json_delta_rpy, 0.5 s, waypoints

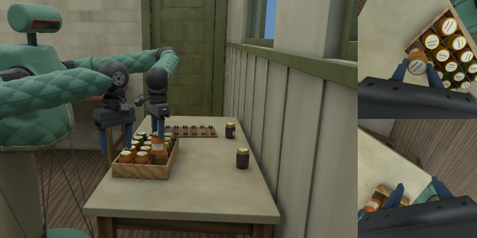R 597 -482 210, 0 1 -100, -64 -77 0, 70. L 664 -213 171, -1 0 -100, -59 81 0, 46. Base. Camera 893 -1302 526, -13 96 -26, 99 14 0

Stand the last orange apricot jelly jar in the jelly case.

{"right": {"position": {"x": 0.5, "y": 0.1, "z": -0.2}}, "left": {"position": {"x": 0.4, "y": 0.0, "z": -63.3}, "rotation": {"roll": -0.3, "pitch": 0.7, "yaw": 0.0}, "grip": 0.33}}
